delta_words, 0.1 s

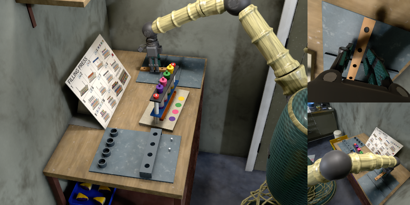R -27 1099 1559, 8 100 -2, 21 0 98, 41. Camera 1140, -2 66 75, 100 3 0

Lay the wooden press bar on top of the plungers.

R down 6
